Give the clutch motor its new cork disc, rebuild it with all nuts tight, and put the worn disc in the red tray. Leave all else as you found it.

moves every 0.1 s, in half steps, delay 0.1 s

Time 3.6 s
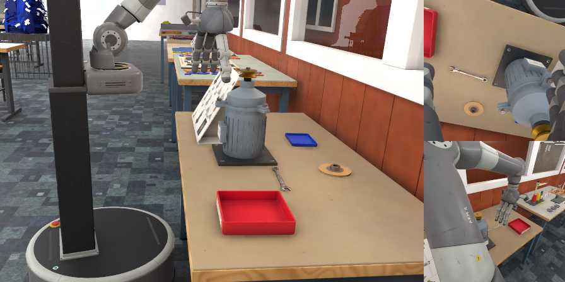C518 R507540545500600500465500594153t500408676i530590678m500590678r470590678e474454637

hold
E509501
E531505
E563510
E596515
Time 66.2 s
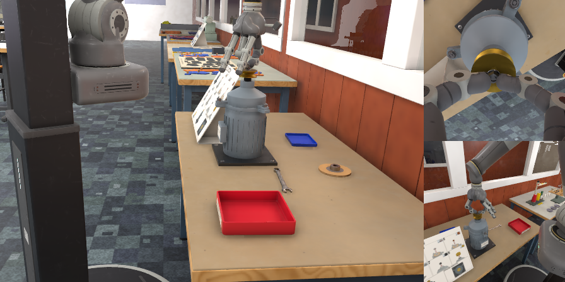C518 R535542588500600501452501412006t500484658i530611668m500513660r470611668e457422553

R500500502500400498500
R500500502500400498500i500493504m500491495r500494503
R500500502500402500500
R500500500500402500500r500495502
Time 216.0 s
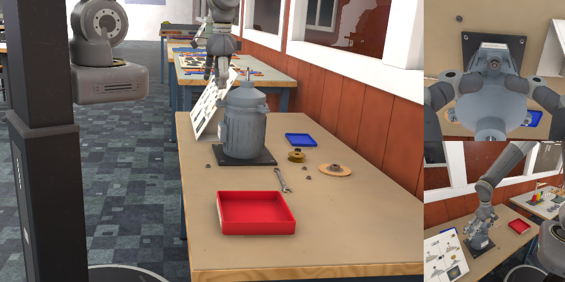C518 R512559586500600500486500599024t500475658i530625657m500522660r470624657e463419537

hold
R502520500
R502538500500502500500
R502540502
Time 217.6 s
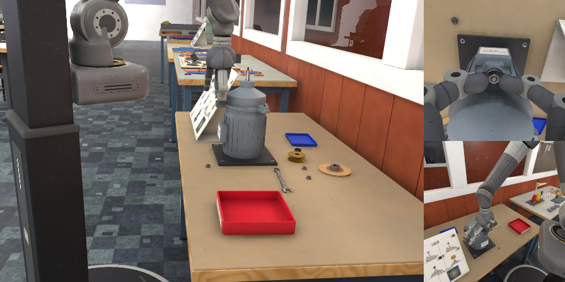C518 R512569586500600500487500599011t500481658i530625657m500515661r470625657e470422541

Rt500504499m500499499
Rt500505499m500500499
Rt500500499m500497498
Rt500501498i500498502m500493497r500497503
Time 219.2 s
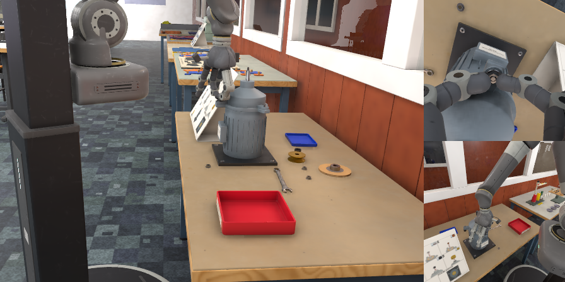C518 R512569586500600500456500590006t500483658i530604672m500512660r470606671e472423539

R502500498500566500500t500499500i500505497m500501500r500505497
R502502498500598500500t500498500m500502500
R502502498500606500500t500501500i500521485m500498499r500520486
R502500498500608500500t500504499i500517488m500493497r500515489
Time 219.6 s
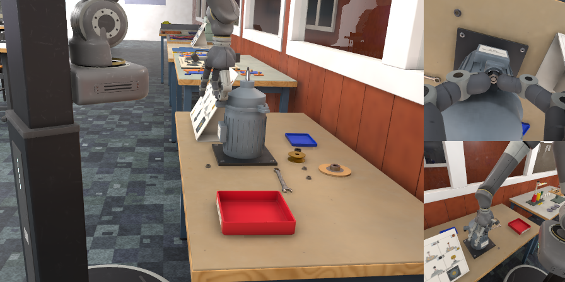C518 R512569586500600500469500595007t500483658i530604672m500513661r470606671e470422541

R500500500500592500500i500508494r500506495
R500500500500516500500i500497502r500499501
R500500498500434500500t500504498i500492506m500492497r500498501
R498500500500398500500t500505497i500492505m500492496r500499500
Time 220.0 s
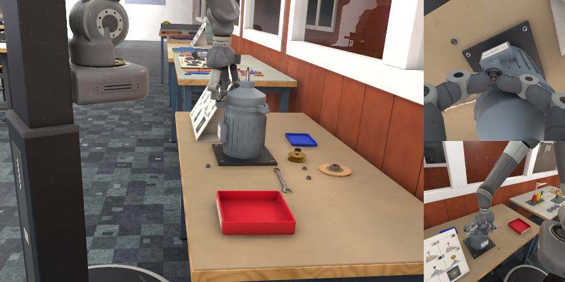C518 R512569586500600500531500595007t500483658i530618662m500513660r470615665e468422543

R498500500500392500500i500492505m500491496r500497502
R498502500500394500500t500506497i500492505m500490495r500492505
R500502500500410500500t500504497m500492496r500494504
R500500500500484500500t500502499i500501500m500497499r500499500
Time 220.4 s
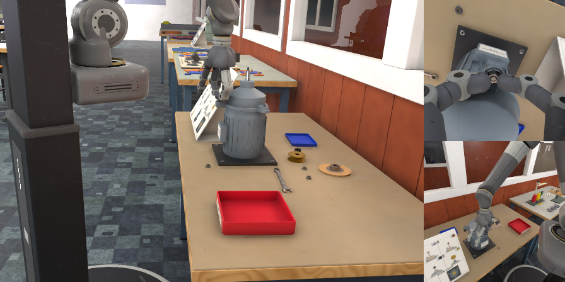C518 R512569586500600500454500589007t500483658i530608669m500513661r470613666e471423539

R500502500500564500500t500499500i500505497m500501500r500505497
R500502500500600500500t500498500m500502500
R502500500500606500500t500501499i500516488m500498499r500513490
R502500498500608500500t500504498i500511492m500494497r500508494
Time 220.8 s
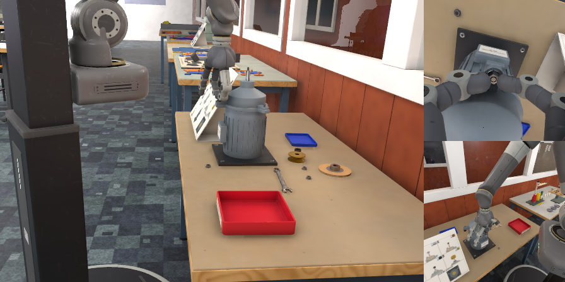C518 R512569586500600500469500595007t500483658i530609668m500513660r470613666e470422541

R500500498500592500500i500504497m500493497r500501499
R500500498500516500500i500494504r500495504
R500500500500434500500t500504498i500492506m500492497
R500500500500398500500i500492506m500492496r500493505
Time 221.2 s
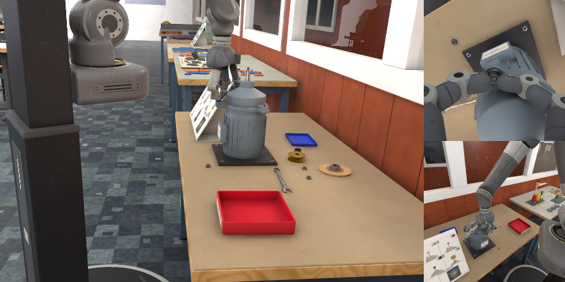C518 R512569586500600500537500593007t500484658i530619661m500514660r470620661e468422543

R500500498500394500500t500505498i500492505m500491496r500492505
R500500498500396500500t500506497i500492505m500490495r500492505
R500500500500410500500t500504498i500495503m500492496
R500502500500484500500t500501499i500502499m500497499r500502499
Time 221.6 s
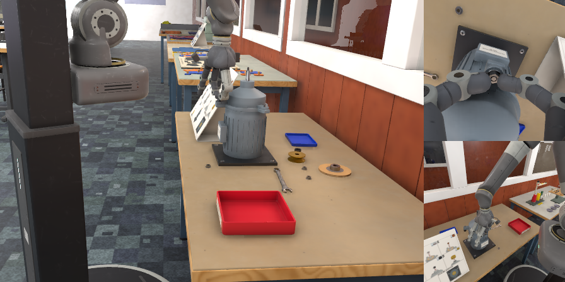C518 R512569586500600500454500589007t500484658i530608669m500514660r470610668e471422539

R500502500500562500500t500499500i500505497m500501500r500505497
R502500500500598500500t500498500i500505497
R502500500500606500500t500501500i500516488m500499500r500514489
R502500500500608500500t500503499i500511492m500495498r500509493e477498526
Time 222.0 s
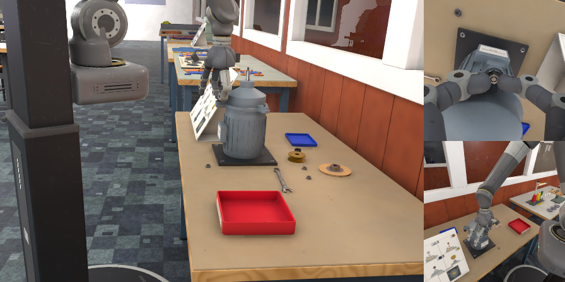C518 R512569586500600500479500598008t500483658i530610668m500514660r470612667e470422540

R500500500500594500500t500504498i500503498m500494497r500502498
R500500500500516500500i500495504m500494497r500494504
R500500498500434500500t500504498i500493506m500494497r500492506
R498500500500398500500t500505498i500492505m500493497r500492505
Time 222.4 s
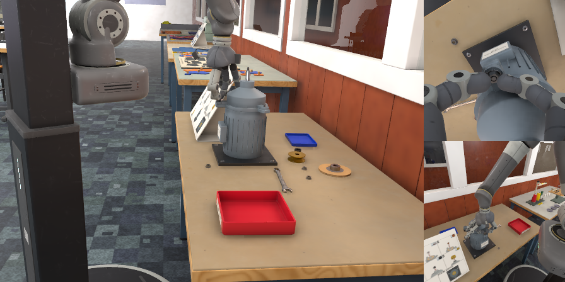C518 R512569586500600500537500593007t500483658i530620661m500514660r470619662e467422544

R498500500500392500500t500505497i500494505m500492496r500492505
R498500500500394500500i500495503m500491496r500492505
R498500500500410500500t500504498i500496503m500493497r500496503
R500500500500484500500t500502499i500499500m500498499r500501499
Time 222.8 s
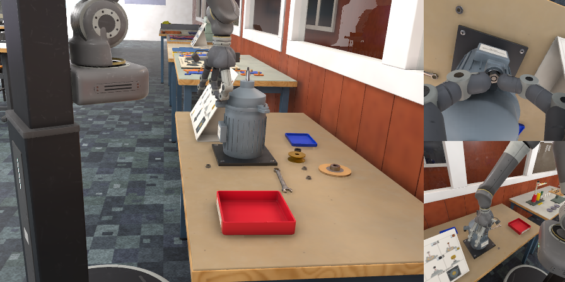C518 R512569586500600500454500589007t500484658i530611668m500514660r470608669e471422540

R500502500500564500500t500499500i500503498m500501500r500505497
R500502500500600500500
R500500500500606500500t500501500i500515488m500499500r500516489
R502500498500606500500t500504499i500510492m500495498r500511492
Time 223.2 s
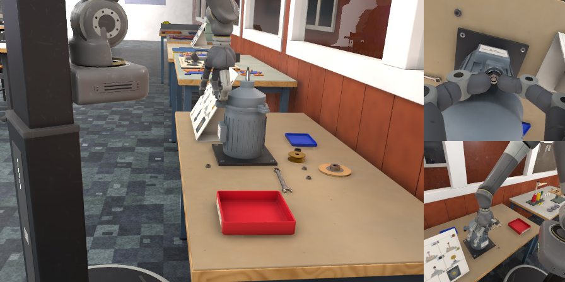C518 R512569586500600500469500595007t500483658i530610668m500513660r470610668e470422541

R502500498500592500500t500504498i500503498m500494497r500503498
R500500500500516500500i500494504r500497502
R500500500500434500500t500504498i500492506m500493497r500498502
R500500500500400500500i500493505r500499500
